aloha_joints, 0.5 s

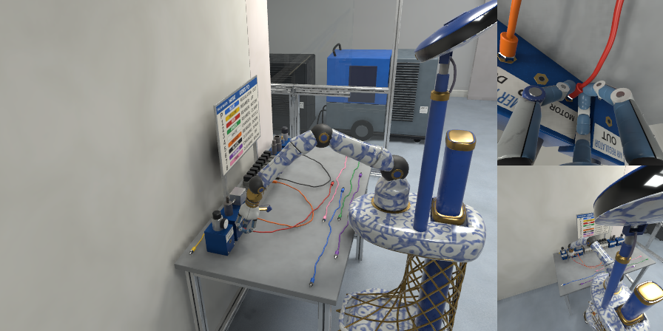R joints -17 56 14 75 -33 38 -52, 649 241 875, 31 -1 -95, -16 99 -6, 8, tips 0 -16 146, 9 8 144, -1 8 142. Torso joints 571. Base. Camera 21 1569 1928, 36 -82 -45, -93 -37 -7
[-0.296, 0.976, 0.252, 1.313, -0.583, 0.654, -0.902, 0.05, 0.000, -0.016, 0.146, 0.009, 0.008, 0.144, -0.001, 0.008, 0.142, 0.571, 0.000, 0.000, 0.000]

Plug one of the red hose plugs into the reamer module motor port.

[-0.306, 0.946, 0.236, 1.368, -0.597, 0.614, -0.874, 0.20, 0.000, 0.015, 0.126, -0.023, -0.013, 0.115, 0.022, -0.012, 0.116, 0.571, 0.001, 0.000, -0.001]
